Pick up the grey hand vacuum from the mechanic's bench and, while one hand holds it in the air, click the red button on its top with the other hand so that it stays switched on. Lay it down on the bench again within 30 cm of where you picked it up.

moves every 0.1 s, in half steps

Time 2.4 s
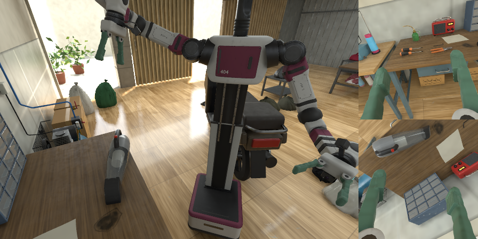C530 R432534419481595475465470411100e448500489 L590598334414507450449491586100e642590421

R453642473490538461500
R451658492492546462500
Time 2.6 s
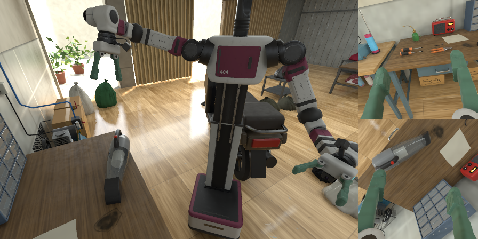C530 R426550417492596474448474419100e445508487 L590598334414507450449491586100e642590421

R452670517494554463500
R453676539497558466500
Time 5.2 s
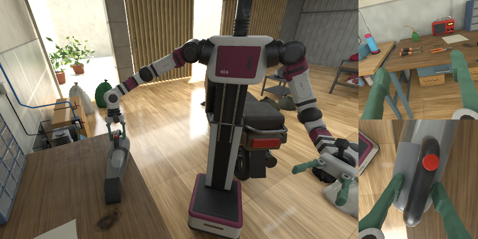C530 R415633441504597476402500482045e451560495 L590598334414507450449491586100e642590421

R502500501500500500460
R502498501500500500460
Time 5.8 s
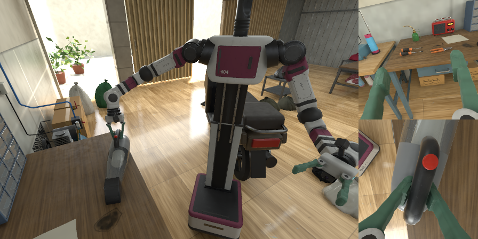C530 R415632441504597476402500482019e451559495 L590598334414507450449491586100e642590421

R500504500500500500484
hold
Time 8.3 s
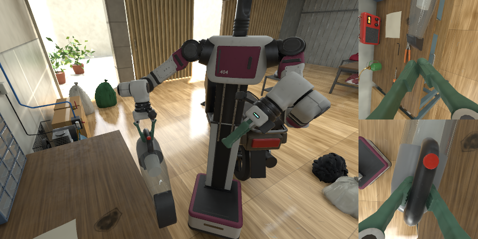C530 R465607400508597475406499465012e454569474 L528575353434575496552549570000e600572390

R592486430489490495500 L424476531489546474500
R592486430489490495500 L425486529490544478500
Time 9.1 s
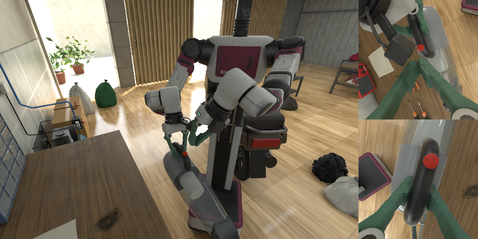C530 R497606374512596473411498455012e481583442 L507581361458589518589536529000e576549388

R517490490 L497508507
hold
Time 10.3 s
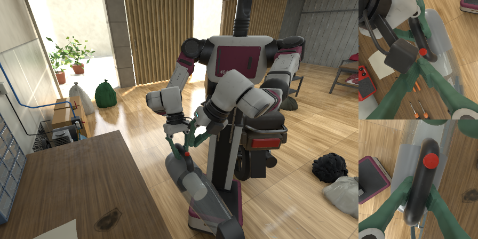C530 R498606373514594470411498454012e482584441 L506582362458589518589536527000e575549388

L502494505
hold
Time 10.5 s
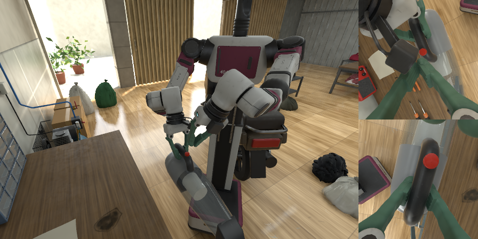C530 R498606373513594470411498454012e482584441 L506581362458589518589536527000e575549388

hold
hold
L497506507
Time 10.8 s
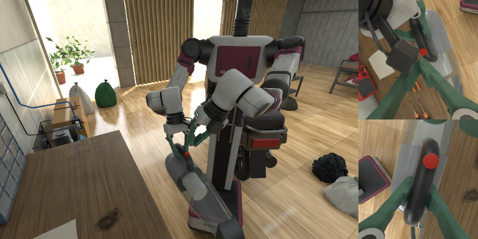C530 R499606373513594470411498454012e482584441 L506581362458589518589536527000e575549388

L490518513
L484530517
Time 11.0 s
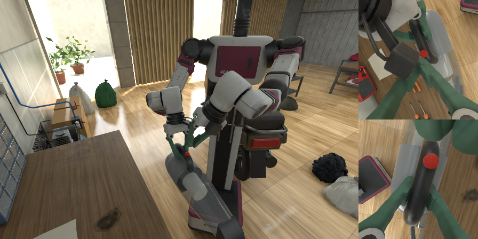C530 R499606373513594470411498454012e482584441 L505583363458589518589536527000e574549389

L481534520
L484532517
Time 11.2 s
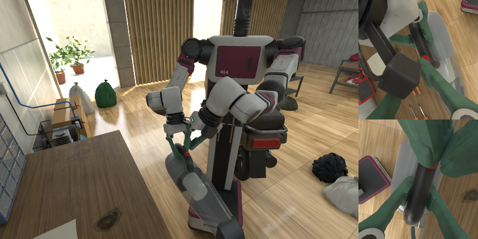C530 R499606373513594470411498454012e482584441 L503588365458589518589536527000e573551390

L491526511
L495518507
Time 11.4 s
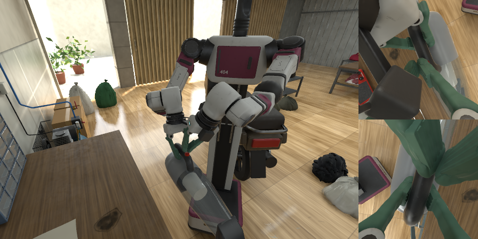C530 R498606373514594470411498454012e482584441 L501591366458589518589536527000e572552391

L498512504
L501508503
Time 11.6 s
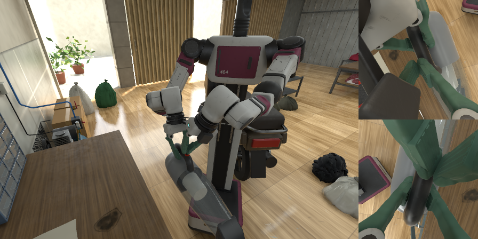C530 R499606373513594470411498454012e482584441 L501593366458589518589536527000e572552392

L501506503
hold
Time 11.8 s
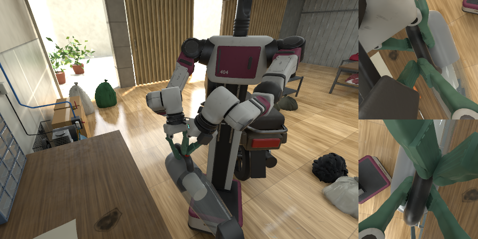C530 R498606373513595471411498454012e483584441 L501593366458589518589536527000e572552392

hold
L503488503
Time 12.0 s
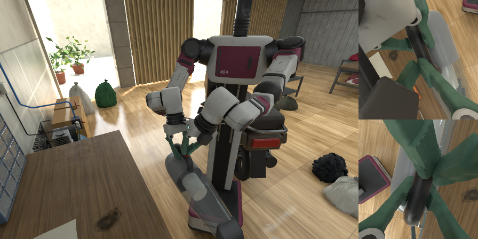C530 R498606373513595471411498454012e483584441 L501593366458589518589536527000e572552392

L507478503
R503490503493500497500 L511470500
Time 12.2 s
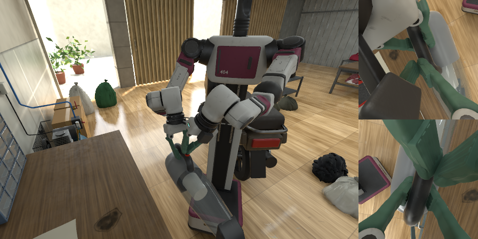C530 R499606373514594470411498454012e482584441 L501591366458589518589536527000e572552392

L513466499
L511476500
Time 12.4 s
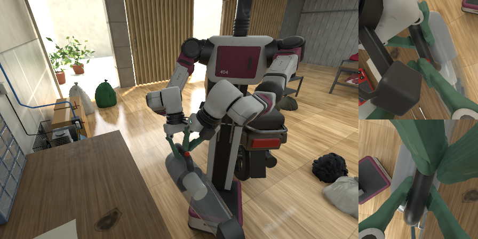C530 R499606373514594470411498454012e482584441 L503588365458589518589537527000e573551391

R501492503
hold
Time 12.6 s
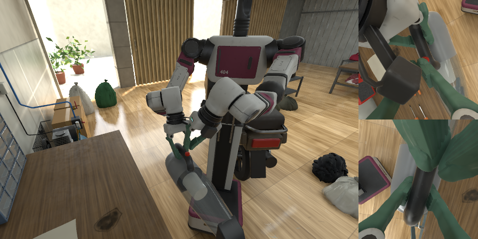C530 R499606373514594470411498454012e482584441 L503587365458589518589536527000e573551391

hold
R488492512 L518486499
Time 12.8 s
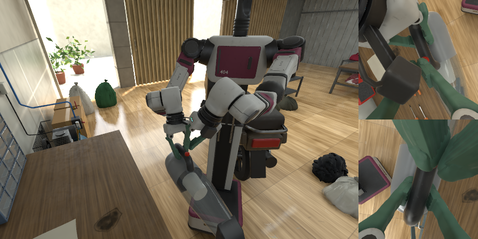C530 R498606374514594470411498454012e482584441 L503587365458589518589536527000e573551391

R475492524494502498500 L538474492
R460494538496506498500 L550466489
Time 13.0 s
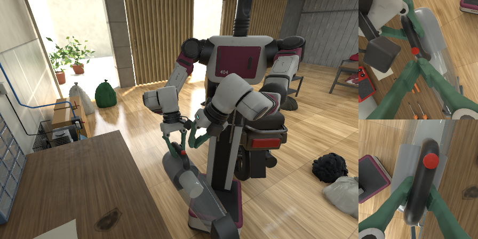C530 R494606377514594470411499455012e479583444 L508584363458589518589537527000e576553390

R448494545496508498500 L553466488500500500540
R432496558496508498500 L546470489501500498540
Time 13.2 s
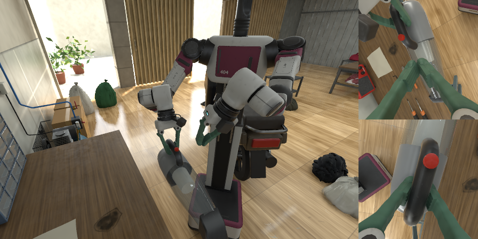C530 R488606382513594470409499457012e474582449 L514580361458589518589537528000e579554388

R419496568498508499500 L533478494501500498540
R413498572500510500500 L517488501500500500540
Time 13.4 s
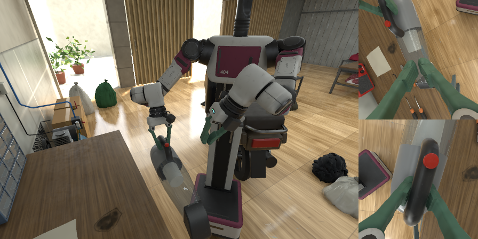C530 R479606390512595470408499460012e465579458 L517578360458589518589536528007e581554386

R413498572500510500500 L505496504500500500540
R416498571500510500500 L503498503500500500540
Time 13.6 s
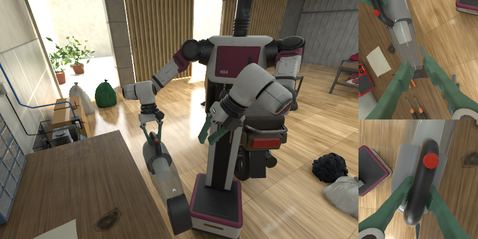C530 R469607398512595471407500464012e458574468 L517578360458589518589536528024e582554386

R416498571500510500500 L503498503500500500540
R417496569499510502500 L503498503500500500540
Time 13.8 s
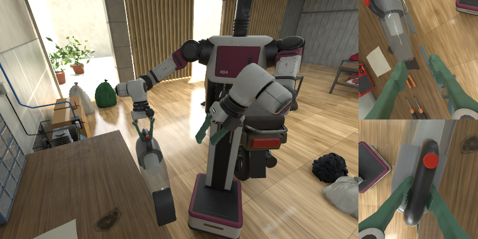C530 R459608405511595471406501467012e453567478 L517578360458589518589536528042e582554386

R417496569499510502500 L504498502500500500540
R417496569500510500500 L504498502500500500540
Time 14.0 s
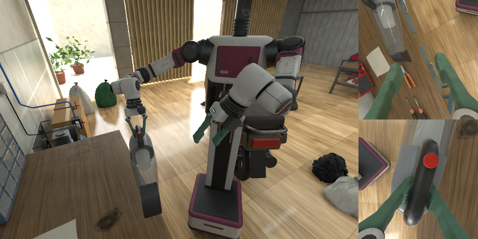C530 R450608413509596472405501470012e449559486 L517578360458589518589536528060e582554386

R416496571500510500500 L503498503500500500540
R417496569499510502500 L503498503500500500536
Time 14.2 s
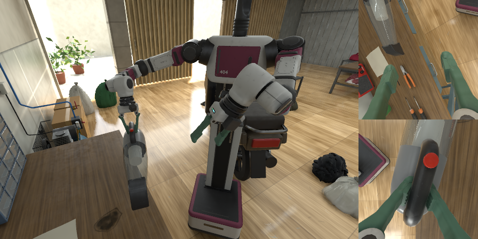C530 R440608421509596473404501473013e447551493 L517578360458589519589536528078e582553386

R417498569499510502500
R416500566499510502500
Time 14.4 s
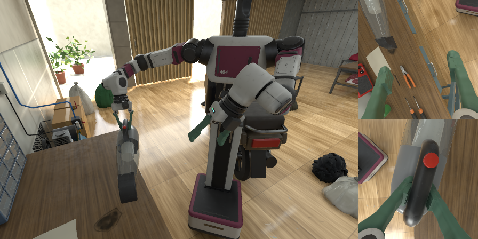C530 R431609429508596473403501476013e447544497 L517578361458589519589536528096e582553386

R418506565499512502500
R428528558499510502500
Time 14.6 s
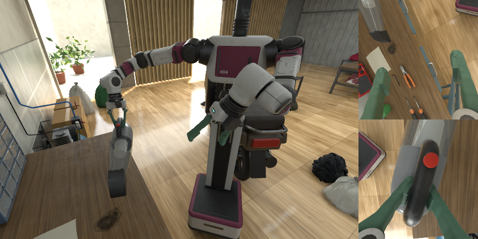C530 R421611436506596474402501480013e447542500 L517578361458589519589536528100e582553386

R440554549499506502500
R466566529
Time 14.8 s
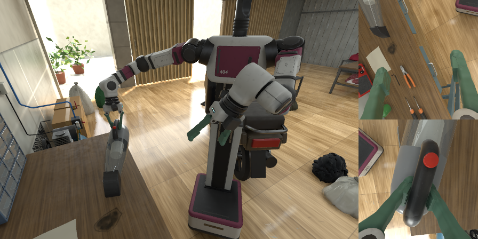C530 R415619441505597476402501482013e448547500 L517578361458589518589536528100e582553386

R489564511
R504550500
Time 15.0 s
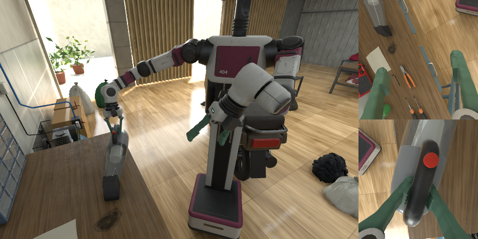C530 R414626442505597474402501482013e449553498 L516578361458589518589536528100e581553386

R510534498
R508522501
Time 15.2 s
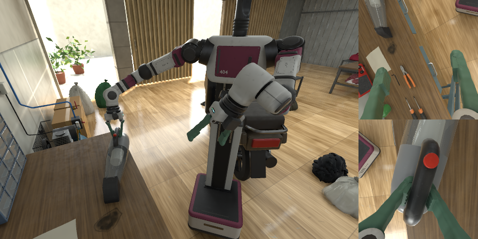C530 R414630442505596473402500482013e451557497 L517578361458589518589536528100e581553386

R507514499
R505508498
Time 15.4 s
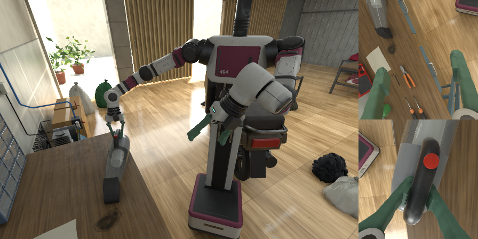C530 R415632442505596473402500482013e451559496 L517578361458589518589536528100e582553386

R503506499506500502527
hold
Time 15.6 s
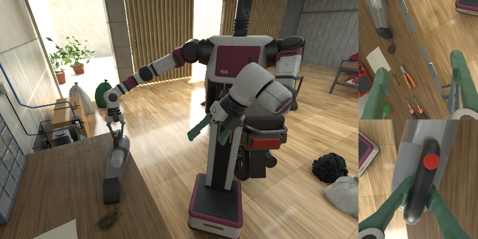C530 R415632442504597475402500482013e451559496 L517578361458589518589536528100e581553386

hold
hold
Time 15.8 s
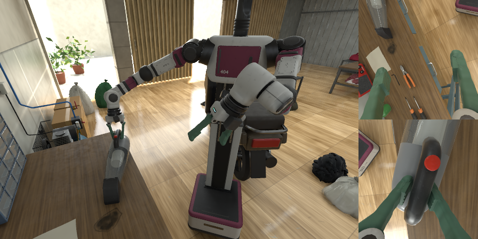C530 R415632441504597475402500482024e451559495 L517578361458589518589536528100e582553386

hold
hold
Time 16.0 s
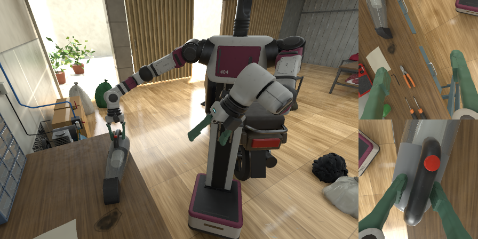C530 R415632441504597476402500482040e451559495 L517578361458589518589536528100e582553386

hold
hold
hold
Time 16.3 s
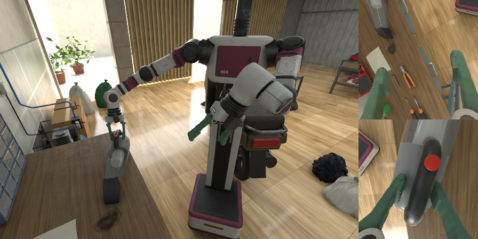C530 R415632441504597476402500482040e451559495 L517578361458589518589536528100e582553386

hold
R500500500
L500500500
L499502497
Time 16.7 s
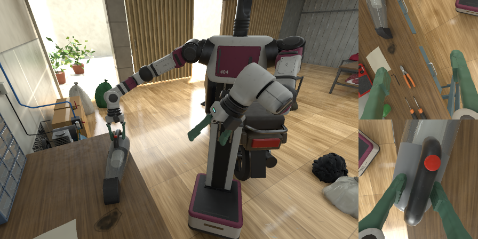C530 R415632441504597476402500482040e451559495 L517578361458589518589536528100e582553386

hold
hold
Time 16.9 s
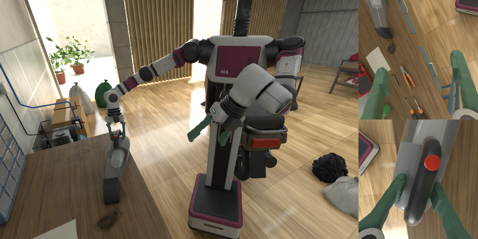C530 R415632441504597476402500482040e451559495 L517578360458589519589536528100e581553386

hold
R501484503500500500540
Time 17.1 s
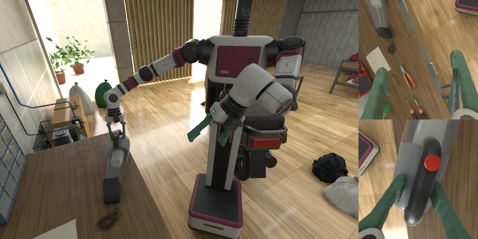C530 R415632441504597476402500482040e451559495 L517578360458589518589536528100e581553386

R500468504500500500540
R500454506500500500540
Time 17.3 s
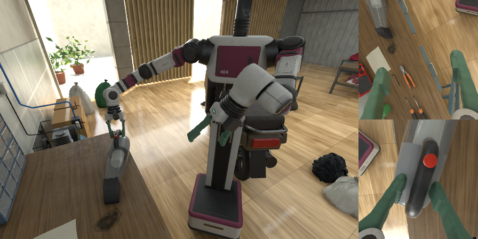C530 R415628442504597476402500482041e451557497 L517578360458589518589536528100e581553386

R500440506502500501540
R500422511512502507540
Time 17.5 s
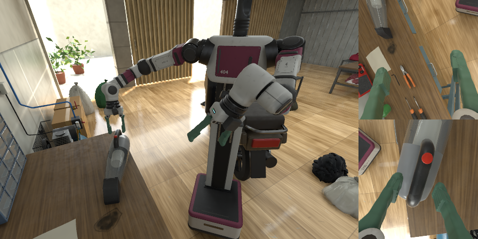C530 R415620443503597477402499483056e449551499 L517578360458589518589536528100e581553386

R503408512522504514540
R510404513526504515540
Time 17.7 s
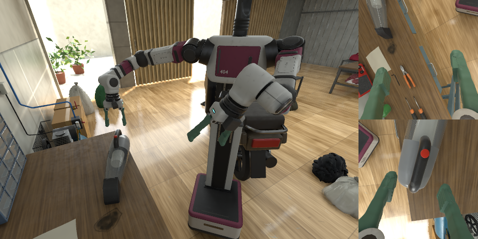C530 R415610444496599487401494484074e447540501 L517578360458589518589536528100e581553386

R514408513528504516500
R513424510522504514500
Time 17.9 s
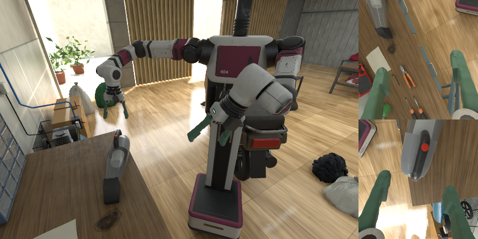C530 R417600446490599497402489485092e445528499 L517578360458589518589536528100e581553386

R508446506516504509500
R505472504509502504500
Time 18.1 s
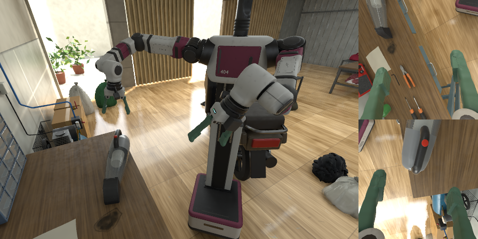C530 R418595446487599502402487485100e445519497 L517578360458589518589536528100e581553386

hold
hold
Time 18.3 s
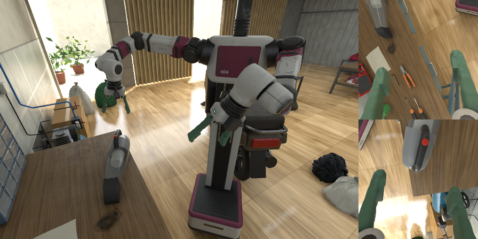C530 R418595446487599502402487485100e445518496 L517578360458589518589536528100e581553386

hold
hold
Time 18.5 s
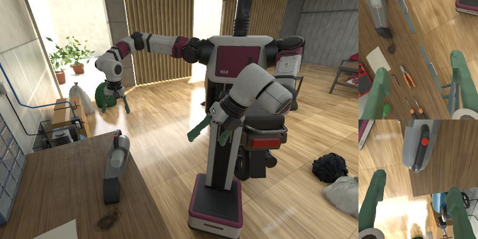C530 R418595446487599502402488485100e445518496 L517578360458589518589536528100e581553386

hold
hold
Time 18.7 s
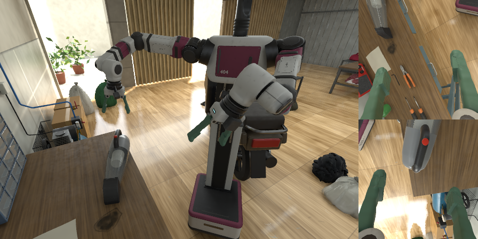C530 R418595446487599502402488485100e445518496 L517578360458589518589536528100e581553386

hold
hold
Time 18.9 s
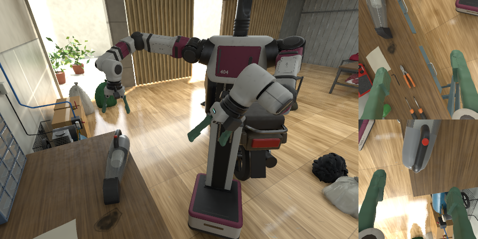C530 R418595446487599502402488485100e445518496 L517578360458589518589536528100e581553386

hold
hold
